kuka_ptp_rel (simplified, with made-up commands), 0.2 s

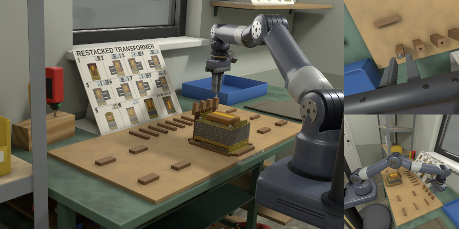R joints 30 66 27 1 87 -30, 630 -321 975, 0 1 -100, 0 100 1, 18. Torso joints 517. Base. Camera -356 1169 1375, 60 -75 -28, -77 -64 6

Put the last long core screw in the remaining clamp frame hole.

PTP_REL {A1 0.15, A2 0.03, A3 1.13, A4 0.00, A5 -1.15, A6 -0.16}
